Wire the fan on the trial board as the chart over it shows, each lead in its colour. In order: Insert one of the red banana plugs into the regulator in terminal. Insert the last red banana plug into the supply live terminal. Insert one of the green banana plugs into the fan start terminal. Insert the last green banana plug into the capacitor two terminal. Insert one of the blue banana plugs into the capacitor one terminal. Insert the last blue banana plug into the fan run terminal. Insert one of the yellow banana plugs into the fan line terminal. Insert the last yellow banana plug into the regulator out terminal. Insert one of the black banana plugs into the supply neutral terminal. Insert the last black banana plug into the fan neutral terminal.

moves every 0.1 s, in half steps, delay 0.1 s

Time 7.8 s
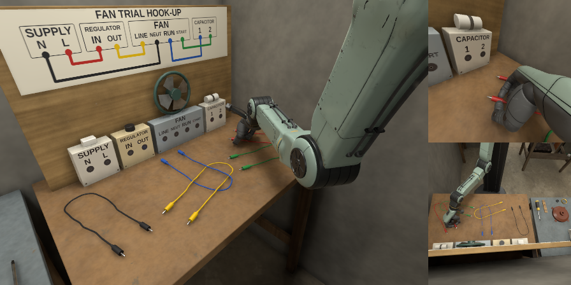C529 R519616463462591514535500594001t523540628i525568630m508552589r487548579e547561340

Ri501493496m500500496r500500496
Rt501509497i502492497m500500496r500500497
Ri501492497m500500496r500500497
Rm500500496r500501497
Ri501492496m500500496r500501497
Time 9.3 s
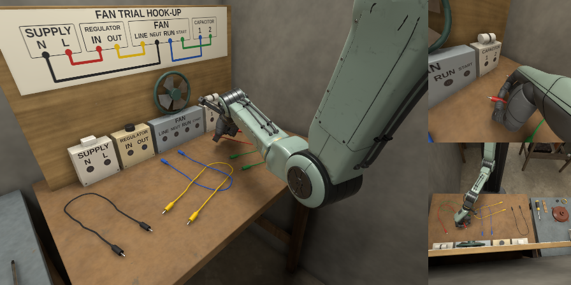C529 R498605449464591521549500587000t523541628i525567630m508554576r487552567e543562331

R415492443501518503500t501509496i501492496
R415492443499518502500
R417492444499516502500t501510496i502491496
R417492444499516502500
R415492443499516502500
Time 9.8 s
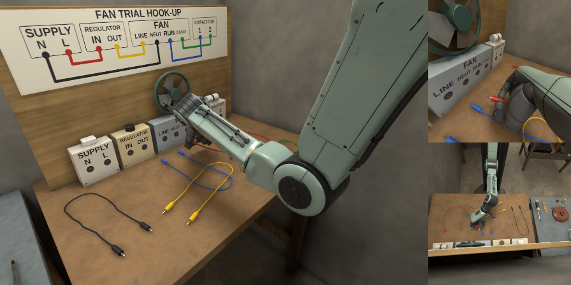C529 R475602433467590528563500577000t523542628i525567631m508554576r487552567e537562328

R415494443499516502500
R414494445499516502500
R413492446500516500500
R413492446500516500500
R414492449499516502500
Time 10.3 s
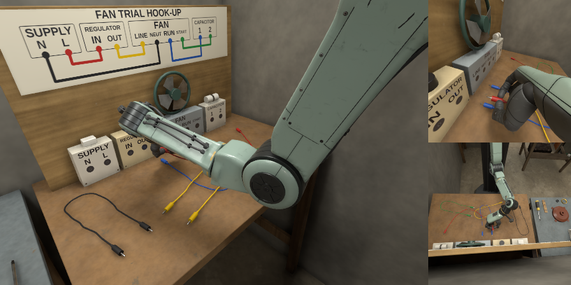C529 R452600417471589534575499566000t523542629i525567631m508554576r487552567e523559329

R420494461497514501500
R430498475497512501500
R451502494
R472504510t502509496
R488504511t502508496i501493496
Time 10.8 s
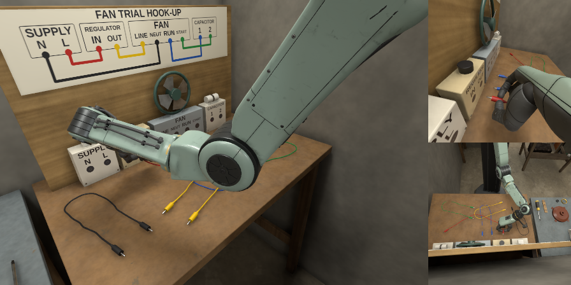C529 R434600410474589537582500558000t523542629i525567631m508554576r487552567e505551332

R497502505t501505498i500495498
R499500502t501504498i500496498
hold
hold
R489502512
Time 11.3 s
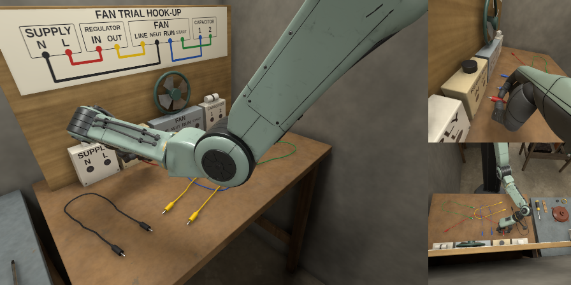C529 R433600412474589536581500558000t523541629i525567631m508554576r487552567e503550333

R481506521500498500500
R484512516t501505498
R493516507
R498512503
R499506502
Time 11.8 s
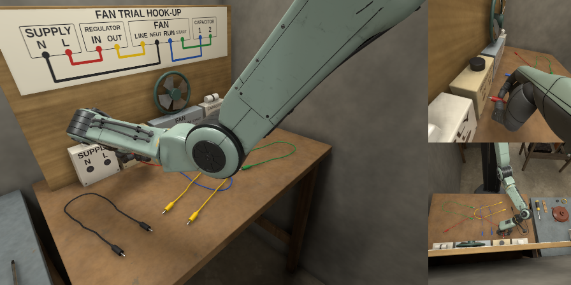C529 R430603415474590536581500559000t523541629i525567631m508554576r487552567e499547336

R499502502
R496502502
R495500504
R494498506
R496498507
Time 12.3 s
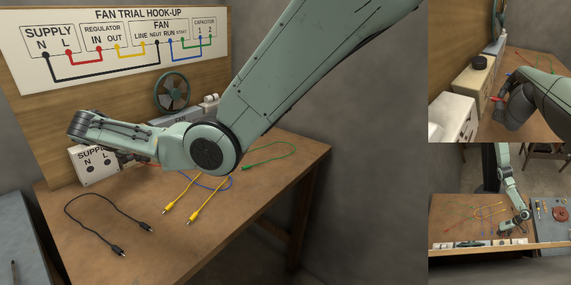C529 R429604416474590536581500559000t523541629i525567631m508554576r487552567e498546336

R497500505
R498500503
R496500502
hold
Rt502506498i501494497
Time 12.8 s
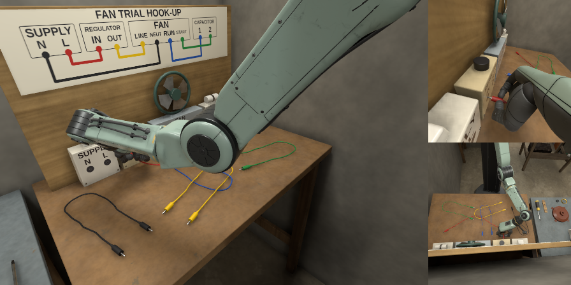C529 R428604417474590536581500559000t523541629i525567631m508554576r487552567e497545337

Rt501507497i501493496
Rt502508497
Rt502512495i502489494m500500501r500499501
R497498505497498498500t503520489i504482488m500500502r500499502
R493496510493498496500t505528482i506475481r500499501
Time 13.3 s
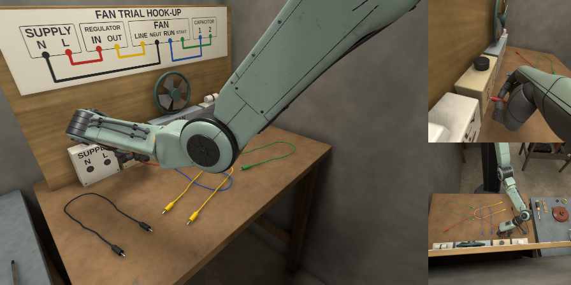C529 R428604417474590536581500559000t523542629i525567631m508554576r487552568e497545337

R488496514m501500500
R486498517497498498500t505528482i506474481m500500499r500501499
R489498517497498498500
R489496517497496498500
R488498518497494498500
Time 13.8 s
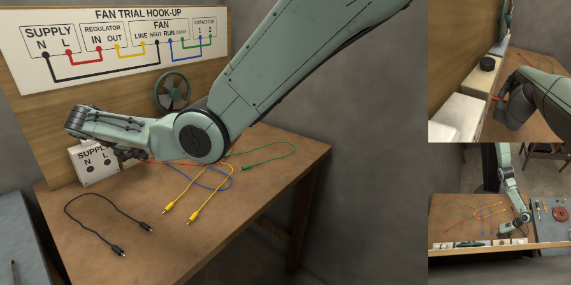C529 R427603418476592531580500560000t522543628i525567631m508554576r487552568e494542340

R488498518497492498500
hold
R494498513
hold
hold
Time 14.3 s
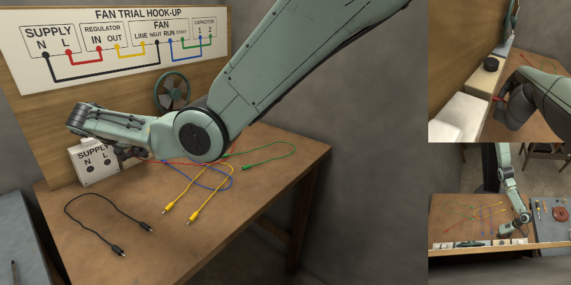C529 R426603419476593529577500564000t521543628i525567631m508554576r487552568e494542341

R498498506
R504498501t504521488i505479486
R504498501t501508496i502492496
R504498501498500499500t499500500i500501500
Rt500499500
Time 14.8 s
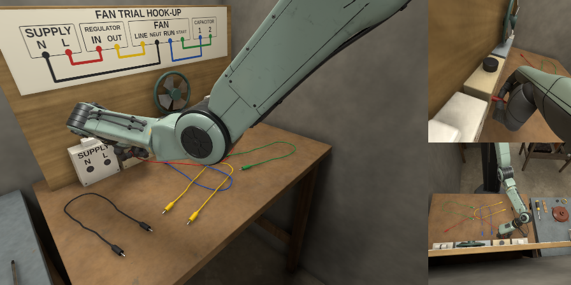C529 R426603419476593529577500564000t522542629i525567631m508554576r487552568e495543340

Ri499502500
Rt500500499
Rt500498499i500503500
Rt500494499i499508499m500499504r500498503
Rt500490500i499510499m500499508r500499506
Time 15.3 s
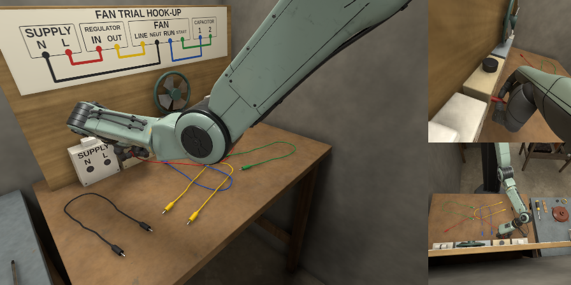C529 R427603419476593529577500564004t522539629i524570631m508554576r487552568e495543340

Rt500493500m500498509r500499506
Rt500498500m500500507r500499507
Rt501502500m500500505r500498505
Rm500501504r500498505
hold
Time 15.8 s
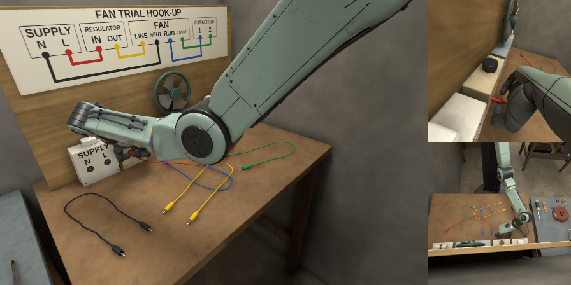C529 R427603419476593529577500564014t522533628i523579630m508552588r487549578e495543340

R500498500t500501500
R501492498
R503486495
R513480485
R524476475
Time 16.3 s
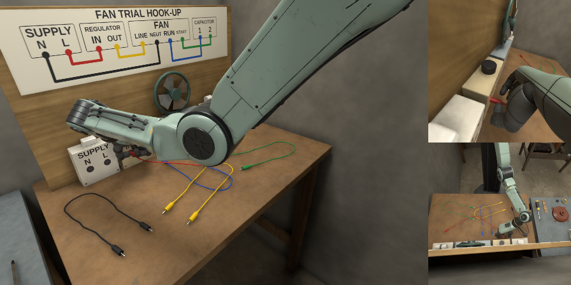C529 R427601418476593529577500564013t522534629i523579630m508553589r487548580e496543340

R524478475
R518484481
R509492490
R504498498
hold
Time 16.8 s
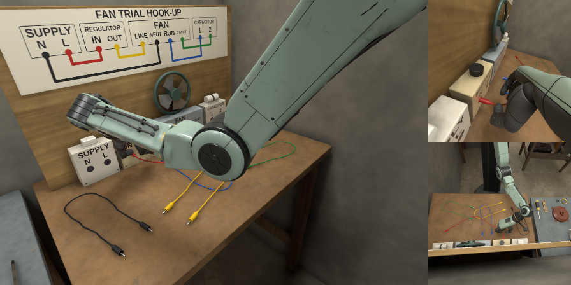C529 R432596413476593529577500564013t522534629i523579630m508553589r487548580e502548336

hold
hold
R502490497t500498500i500502500
R509480494t500497500i500503500
R526470498500502500500
R548466508500508500500
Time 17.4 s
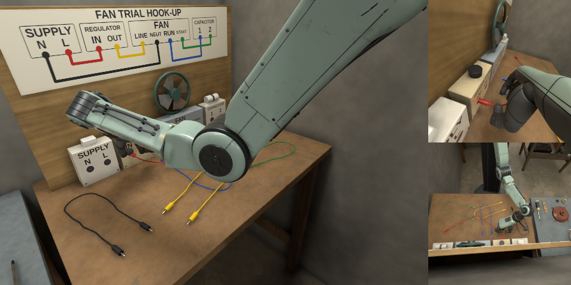C529 R433594413476593529577500564015t522532628i523581630m508553589r487548580e502549335

R570476528502514501500
R585496545502518501500
R588510555500518500500
R589514558500520500500
R588514559503520499500
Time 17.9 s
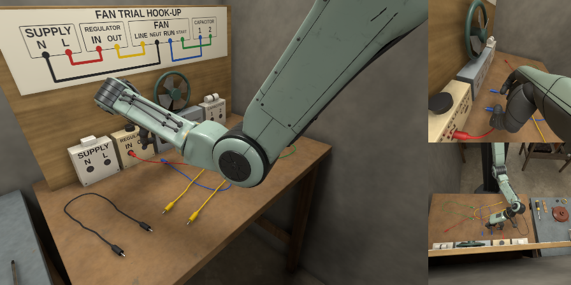C529 R452590421479593532584501554017t522531629i523582630m508553589r487548580e512553337

R586516558503520499500
R586516558501520498500
R586516558501520498500
R586518558502520501500
R586518558502520501500
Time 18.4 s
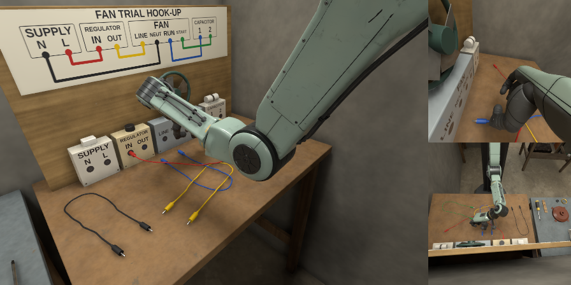C529 R477595438486592536593500537017t522531629i523582630m508553589r487548580e519554343

R586516558503520499500
R585514560503520499500
R586516558501520498500
R586516558501520498500
R586516558503520499500
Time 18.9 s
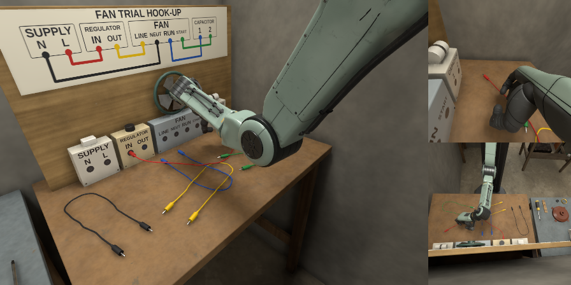C529 R501599454492592539598501519017t522531629i523582630m508553589r487548580e524553351

R584518554503520499500
R570518547501516498500
R553518536501512498500
R528516519
R508514506
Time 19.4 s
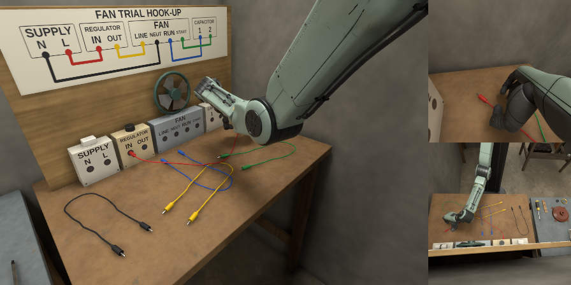C529 R522605468499592540600500503017t522531629i523582630m508553589r487548580e528548362

R500508500
hold
R498500499
hold
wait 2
R499512519500502500500
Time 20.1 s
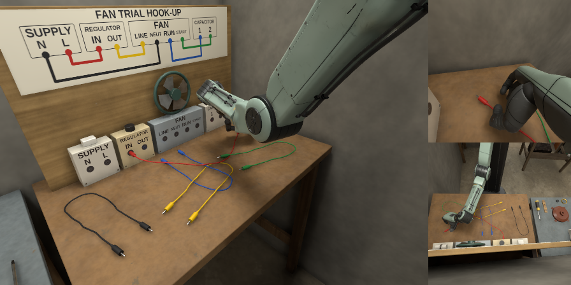C529 R523607469499591541600500502017t522531629i523582630m508553589r487548580e528547363

R499524538
R498524547500502500500
R500520543
R501518527500502500500
R502522508
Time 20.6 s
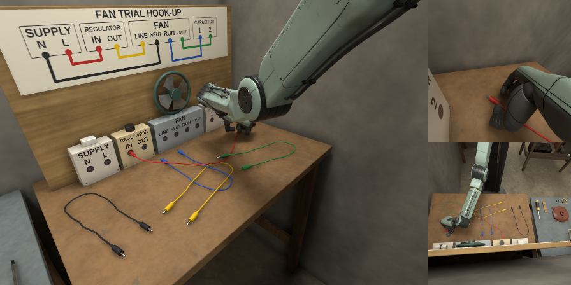C529 R523612478500591541600500501017t522531629i523582630m508553589r487548580e524538374

R500520500
R500514500
hold
hold
Rt500501501i500499501
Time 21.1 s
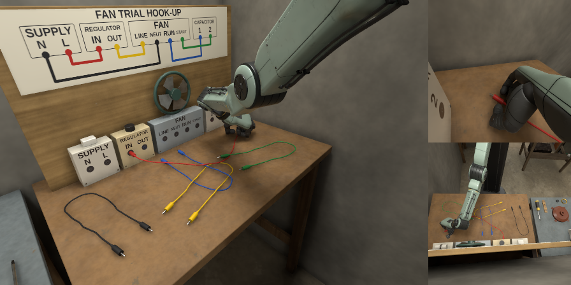C529 R523616480500591541600500500017t522531628i523582630m508553589r487548580e523534378

Rt500504501i500496501
hold
Rt500504500i500495500
Ri500495500
Ri500495500
Rt499502500i500495500
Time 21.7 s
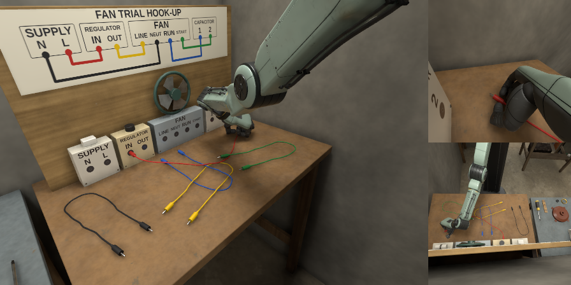C529 R523615480500591541600500500010t523535628i523576630m508553589r487548580e523534378

Rt499503500i500495500
Ri500495500
Rt499503500i500495500
Rt499503500i500495500
Rt499500501i500499500
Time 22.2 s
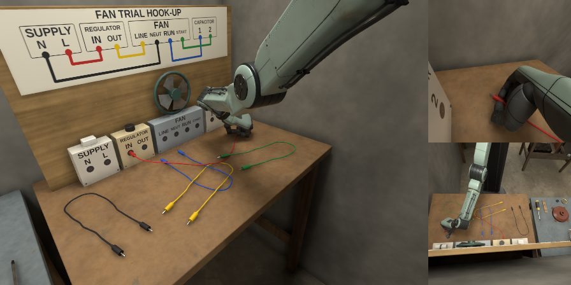C529 R523616480500591541600500500004t523538628i524569631m508553589r487548580e523534378

Rt500502499i501498498m500500499r500500499
Rt500505498i501495497m500500496r500500497
Rt501508496i502492495r500500496
Rt500507497i501493496m500500496
Rt500509497i501492496m500500496r500500496
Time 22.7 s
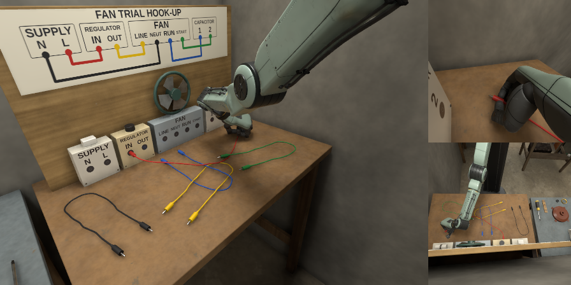C529 R523616480500591541600500500001t523540627i525567630m508553586r487548577e523534378

Ri501492497m500500496
Rt501508498m500500496r500500497
Rm500500496r500501497
R499496497r500501497
R498486496m500500497r500501497
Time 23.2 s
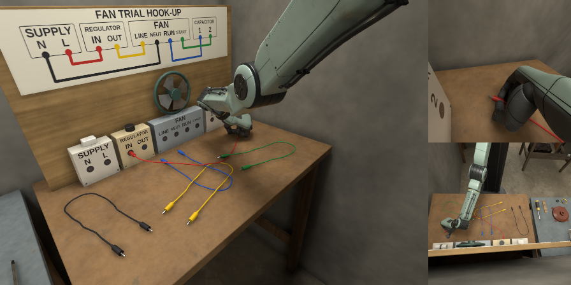C529 R523616480500591541600500500000t522541627i525566630m508553580r487549572e523534378

R488470492500498500500m500501497r500501497
R477460480499496502500t501505499i501495498m500501497
R455462460501492503500t501504499r500501498
R434470444502488501500t501506498i501494497r500502499
R421476435500486500500t501507497i501492496
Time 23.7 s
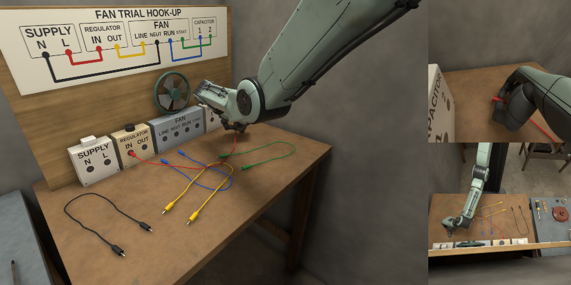C529 R518608475498591541600501503000t522541628i525566631m508554576r487550568e524542370

R418482432499484502500t502508497
R419488431499484502500t502509497i502491495
R419488431501484503500
R417488430501486503500
R417492430498486503500t502509496
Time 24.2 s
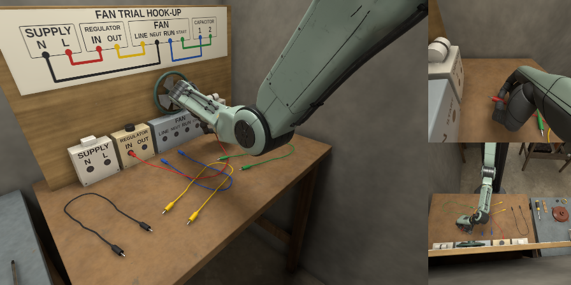C529 R495603456491591540598502518000t522541628i525566631m508554576r487552567e521550354

R419494431498484503500
R419494431498484503500
R417494430498484503500
R416494431499484504500
R419496431499486504500
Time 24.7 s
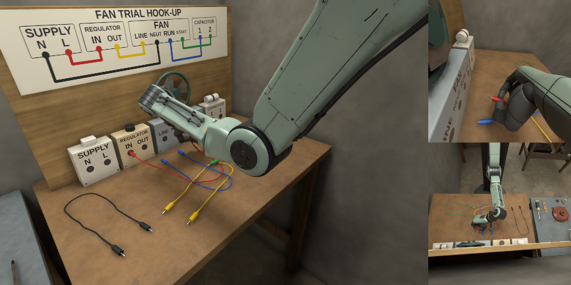C529 R472600436483591538595505531000t522541628i525566631m508554576r487552567e517553343

R419496431498486503500
R419496431497484505500
R418496432497484505500t502507497i501492495
R419496434498486503500t502508497i501491495
R417498434498486503500t502507497i501492496
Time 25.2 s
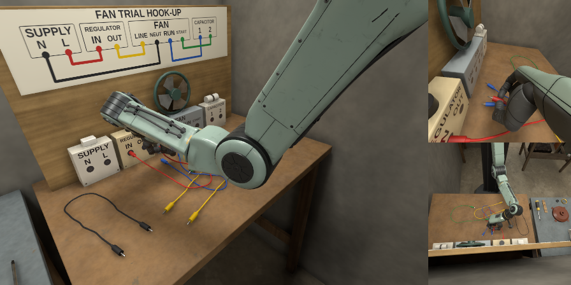C529 R449599417475591534589509544000t522541628i525566631m508554576r487552567e511553336

R414498435498484506500t502506497i501493496
R414498437498484506500t502504499i501496498
R422500447497486505500
R430502460497490505500t502505498i501495497
R448504484498494503500t502506497i501494496
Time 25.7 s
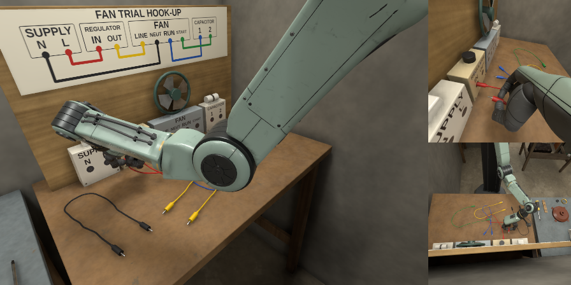C529 R426599399467590529582512556000t523541629i525566631m508554576r487552567e501549331

R467506506497496501500t501507497i501493496
R485504512t501506497i501494496
R496502507t501504499i501496498
hold
hold
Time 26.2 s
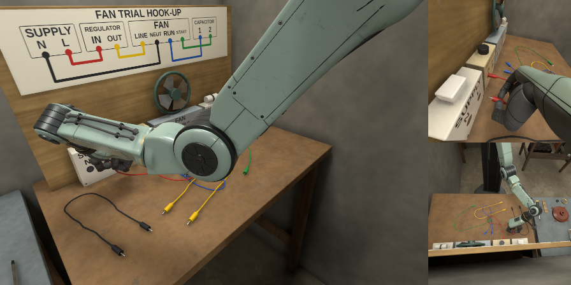C529 R417600398465590526580514558000t523541628i525566631m508554576r487552567e495545332

hold
R491502510t501504498
R483504518
R488508514i501495497
R496514507
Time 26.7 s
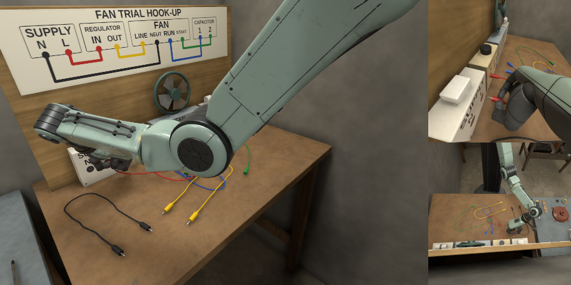C529 R415601400465590526580514558000t523541629i525566631m508554576r487552567e493543333

R498512503
R496506502
R496502502
R498502503
R497500505
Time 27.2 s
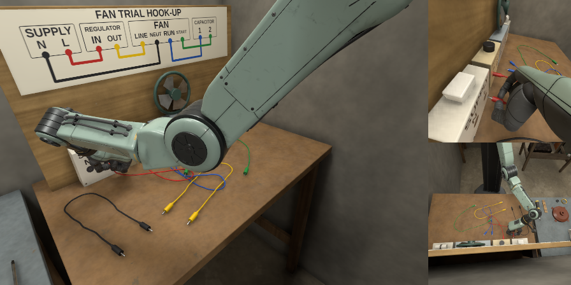C529 R414603401465590526580514558000t524541629i525566631m508554576r487552567e491542334

R496498507
R494500506
R497502505
R498500503
hold
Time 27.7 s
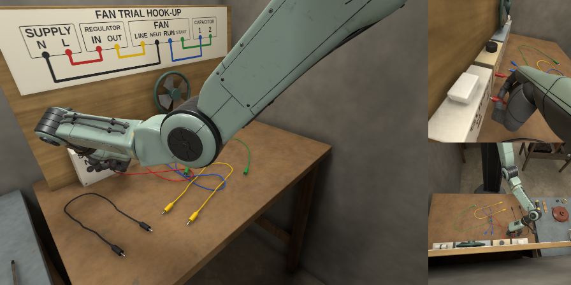C529 R413603403465590526580514558000t523541629i525566631m508554576r487552567e490541335

R499498502
hold
hold
R498500503498498499500t501505498i501494497m500500501r500499501
R494500508t501510496i501490495m500499502
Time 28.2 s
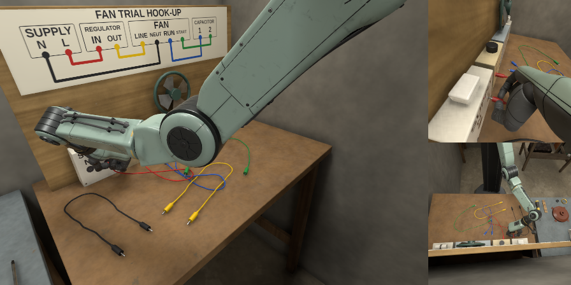C529 R413603403465590526580514558000t523541629i525566631m508554576r487552567e490540335

R492498512498498499500t502514493i502486491
R489498512t503518491i504483489m500500501
R489500512497498498500t504520489i504481486m500501499
R488498514497496498500t505522487i503478483r500501499
R493500514497492498500t505525485i505476482
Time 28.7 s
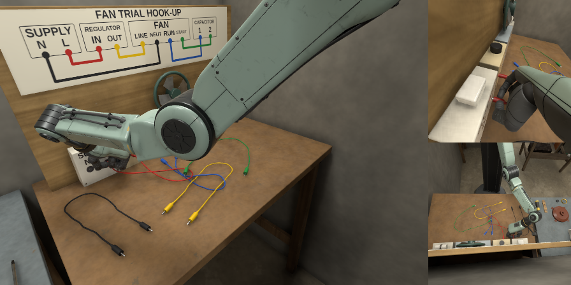C529 R411603405466591524579514560000t522541628i525566631m508554577r487551568e487538337

R495500511497492498500t505527483i506474480
R497500508498496499500
R497500508500498500500
hold
hold
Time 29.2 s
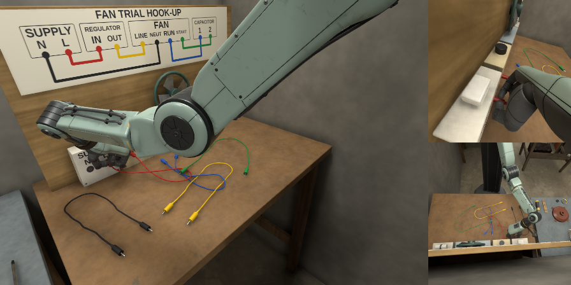C529 R411603406466592520576514564000t522542628i525566631m508554576r487552567e487538338

R501500503
R503500499t504521488i505479486
Rt501508497i501492496
R504502501t500500499i500501500
Rt500499500
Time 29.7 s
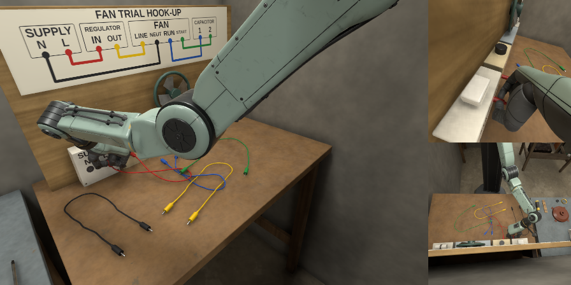C529 R411603406466592520576514564000t522541629i525566632m508554576r487552567e488538338

R503502499i500502500
Rt500499500i500502500
Rt500497500i500504500
Rt500493499i499508499m500499504r500498503
Rt500490500i499511499m500500507r500497507
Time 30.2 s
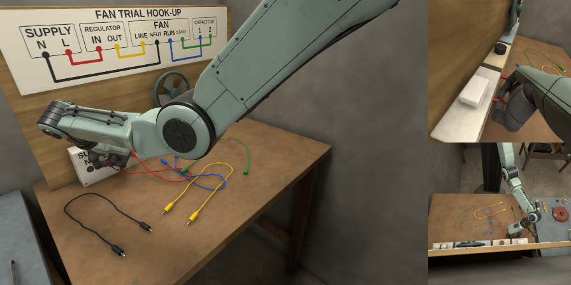C529 R411603406466592520576514564003t523539629i525569632m508554576r487552567e488538338

Rt500493500i499508499m500500507r500497508
Rt499499501m500500507r500498507
Rt500503500m500499506r500500505
Rm500499505r500500504
hold
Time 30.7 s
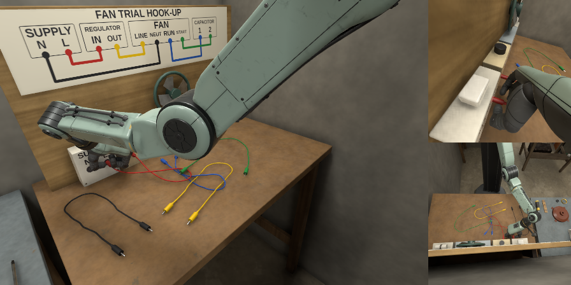C529 R411603406466592520576514564015t522532629i524579630m508553586r487548577e488538338

Rt500501500
hold
R500498500
R501492498
R506486494
R517478482
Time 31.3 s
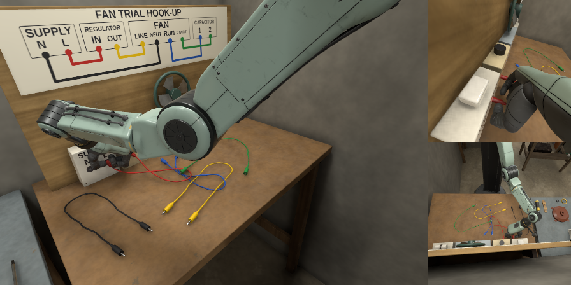C529 R411602405466592520576514564013t522534629i524579630m508553589r487548580e488539338

R528476469
R528480469
R524484475
R513492487
hold
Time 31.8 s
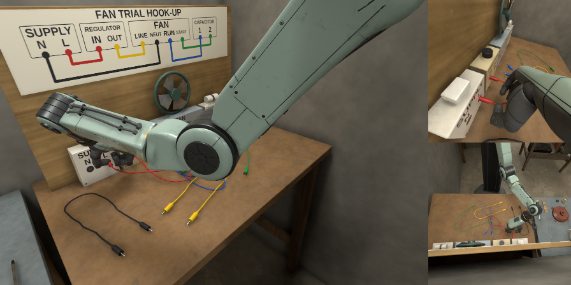C529 R418596399466592520576514564013t522534629i524579630m508553589r487548580e496546333

hold
hold
hold
R503490495
R507480493500498500500
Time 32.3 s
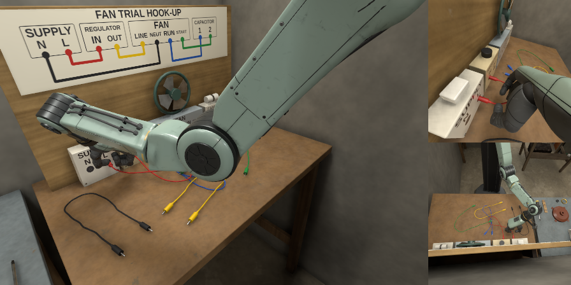C529 R418596399466592520576514564013t522534629i524579630m508553589r487548580e496546333

R517470492500492500500
R531464494500484500500
R540476501503474499500
R542492509503466499500
R540504515503464499500
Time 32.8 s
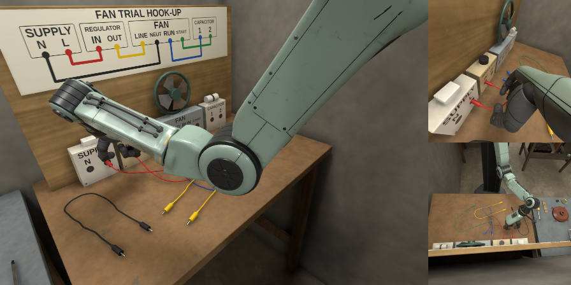C529 R425589397464592516565513575013t522534629i524579630m508553589r487548580e505551330

R538506516504464501500
R538508516504464501500
R539510517504464501500
R539512517503464502500
R538512516503464502500
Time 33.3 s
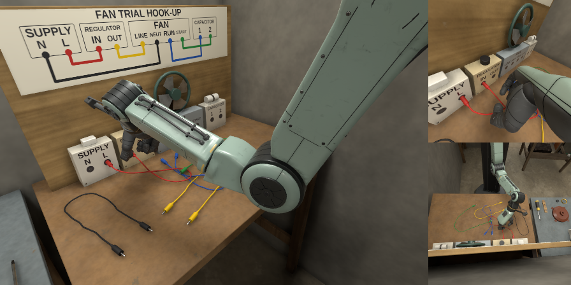C529 R436591401460592505535510593013t522534629i524579630m508553589r487548580e522559327

R537510517503464502500
R537512517503464502500
R537512517503464502500
R537512517503464502500
R537512517503464502500
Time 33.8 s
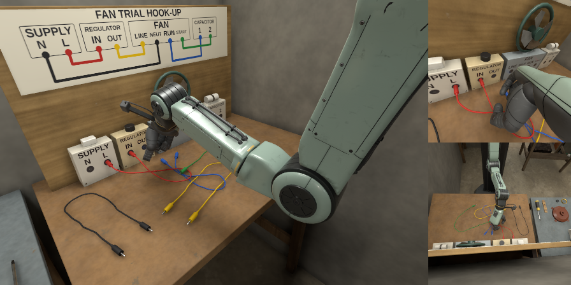C529 R446594406459591493500508600013t522534629i524579630m508553589r487548580e535563324

R537512517503464502500
R537512517503464502500
R535510519503464502500
R535510519502464504500
R537512517501464503500
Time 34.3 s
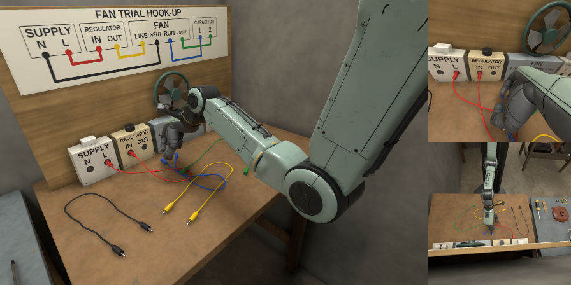C529 R456597410461590481466505594013t522534629i524579630m508553589r487548580e541563325

R537512517502464501500
R535512516503464502500
R535512516501464503500
R537512517501464503500
R537512517501462503500
